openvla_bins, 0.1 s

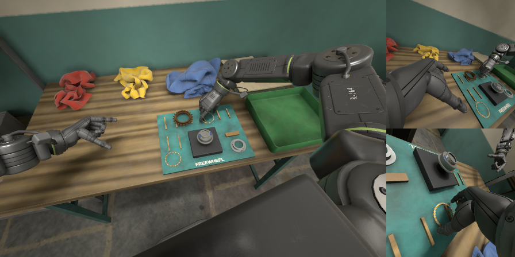R 61 -54 691, -10 50 86, -77 51 -38, 45, tips 12 0 105, 13 79 105, 5 37 62, -8 34 55, -18 33 50. L -246 12 496, 84 24 50, 11 81 -57, 61, tips 13 11 103, 13 -89 104, 5 -37 63, -8 -33 56, -18 -33 50. Base. Head -23 54. Camera 561, 0 -58 -81

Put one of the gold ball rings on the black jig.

127 128 129 128 128 128 143 128 128 128 128 128 128 128 128 128 128 128 128 128 128 128 128 128 128 128 128 128 193 128 128 128 128 128 128 128 128 128 128 128 128 128 128 128 128 128 128 128 128
